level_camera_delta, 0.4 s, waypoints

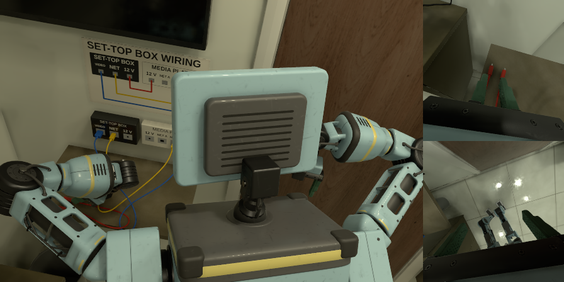R 317 767 692, 0 100 1, 97 0 -24, 110. L -323 934 735, -76 64 7, 10 0 100, 24. Base. Camera 1010, 7 66 75, 99 -11 0

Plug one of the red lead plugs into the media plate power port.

R500500500 L494519493500499500500 B500500500
